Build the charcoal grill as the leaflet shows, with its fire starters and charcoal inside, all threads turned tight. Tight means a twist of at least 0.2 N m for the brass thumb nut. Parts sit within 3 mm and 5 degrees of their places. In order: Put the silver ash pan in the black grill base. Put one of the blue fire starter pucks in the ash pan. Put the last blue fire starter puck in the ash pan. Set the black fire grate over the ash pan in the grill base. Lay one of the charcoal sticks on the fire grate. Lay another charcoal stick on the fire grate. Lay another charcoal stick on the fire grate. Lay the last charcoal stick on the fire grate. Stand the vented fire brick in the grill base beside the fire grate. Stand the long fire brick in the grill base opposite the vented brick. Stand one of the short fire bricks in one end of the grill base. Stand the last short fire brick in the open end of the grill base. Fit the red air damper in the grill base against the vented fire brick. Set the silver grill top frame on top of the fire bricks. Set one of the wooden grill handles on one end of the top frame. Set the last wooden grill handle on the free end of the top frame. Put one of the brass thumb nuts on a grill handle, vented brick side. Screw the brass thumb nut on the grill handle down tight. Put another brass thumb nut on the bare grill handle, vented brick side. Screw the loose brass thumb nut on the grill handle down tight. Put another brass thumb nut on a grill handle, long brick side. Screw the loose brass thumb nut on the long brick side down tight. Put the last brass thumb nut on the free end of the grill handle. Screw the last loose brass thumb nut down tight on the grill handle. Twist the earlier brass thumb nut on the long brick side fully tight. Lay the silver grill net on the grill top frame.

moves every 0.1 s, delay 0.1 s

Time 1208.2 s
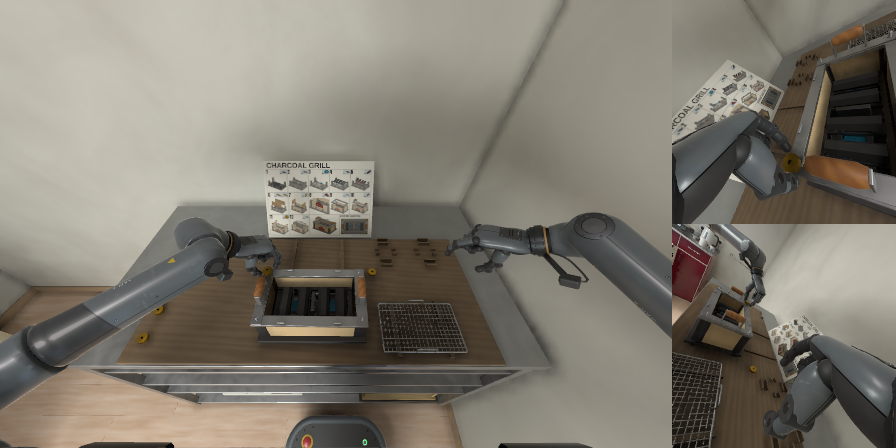C545 R579616336473595515417469546045t517504621i527588623m506544575r487540567e624578233 L447636339499600500429499430018t517478623i526430625m506456575r487460566e380585249 E500545

hold
hold
hold
L499501500499500500500
L499502500t500498500i500502500
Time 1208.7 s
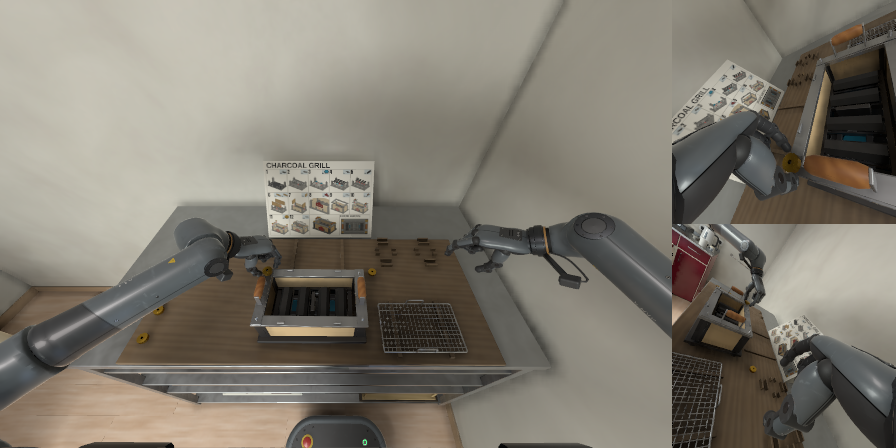C545 R579616336473595515417469546045t517504621i527588623m506544575r487540567e624578232 L447636339499600499428499430018t517478623i526430625m506456575r487460566e380585249 E500545

L499502500t500495500i500504500
L500501499500501500500i500505500
L500500499t500496500i500505500
Lt500501500i500505500
Lt501496499i500505499
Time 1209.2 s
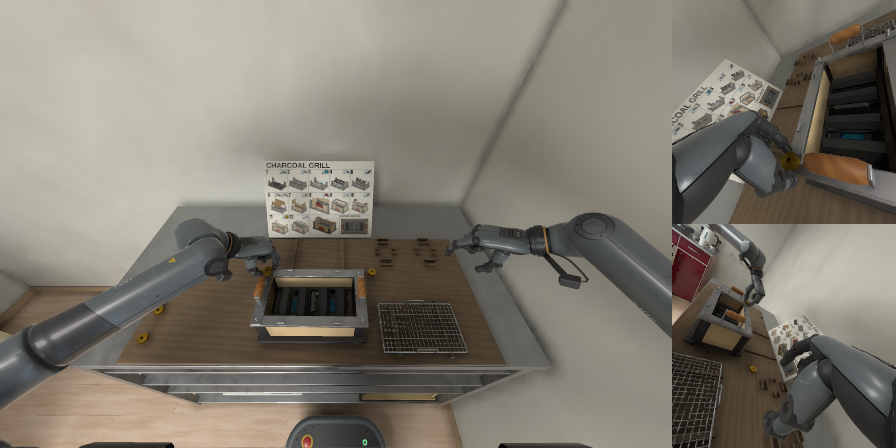C545 R579616336473595515417469546045t517504621i527588623m506544575r487540567e623578232 L447637339499600499428499431012t517474623i525436625m506456575r487460566e380585249 E500545

Lt502482495i499518494m500500497r500499498
Lt503469489i497529486r500500497
Lt504466486i497532483m500500497
Lt505466486i497533483m500500497r500500497
Lm500500497r500500497
Lm500500497
